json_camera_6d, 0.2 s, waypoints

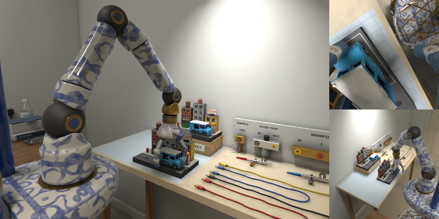R 7 199 802, -8 99 8, -99 -9 10, 111, tips 0 -67 146, 49 29 148, -57 35 146. Base. Camera 1206, 1 -98 -19
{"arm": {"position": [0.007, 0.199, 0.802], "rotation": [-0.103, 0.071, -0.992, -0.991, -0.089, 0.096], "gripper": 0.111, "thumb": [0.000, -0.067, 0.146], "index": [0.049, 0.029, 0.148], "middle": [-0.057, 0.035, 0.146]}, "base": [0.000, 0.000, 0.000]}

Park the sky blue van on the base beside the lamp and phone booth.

{"arm": {"position": [0.007, 0.204, 0.804], "rotation": [-0.106, 0.074, -0.992, -0.991, -0.087, 0.099], "gripper": 0.094, "thumb": [0.000, -0.059, 0.147], "index": [0.049, 0.029, 0.147], "middle": [-0.051, 0.026, 0.148]}, "base": [0.000, 0.000, 0.000]}
